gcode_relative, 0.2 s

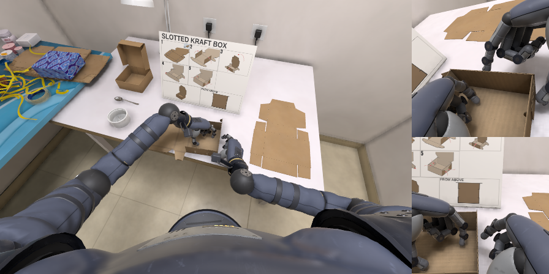R 429 -83 756, 48 44 -76, 82 -54 20, 52, tips 16 2 124, 15 93 125, 7 44 74, -10 40 66, -22 39 59. L 481 -30 728, -21 -11 -97, -44 90 -1, 40, tips 14 -11 119, 15 -88 122, 7 -43 74, -10 -41 66, -21 -39 60. Base. Head -5 58. Camera 116 -4 1345, 52 -4 -85, -8 -100 0

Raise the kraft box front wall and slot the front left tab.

T1 G91 G1 X-3.4 Y-17.1 Z-0.2 A-0.8 B1.0 C6.9 S50.9
T1 M100 (thumb) -0.6 -0.2 0.9
